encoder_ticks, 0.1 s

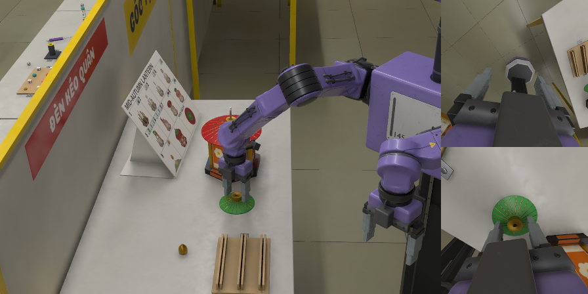R joints 113 -8 -45 116 96 -51 -94, 354 -460 39, 0 0 -100, 21 -98 0, 54. L joints 144 25 38 90 -14 -90 62, 528 181 327, 0 0 -100, 0 -100 0, 94. Torso joints 815. Base. Camera 1454 718 1239, -56 -63 -54, -73 69 -5
3338,1951,1539,3368,3145,1466,984,54,3691,2335,2478,3072,1889,1021,2748,94,815,0,0,2048

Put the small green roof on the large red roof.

3329,1957,1547,3362,3153,1476,974,54,3692,2337,2478,3073,1889,1022,2748,94,815,0,0,2048
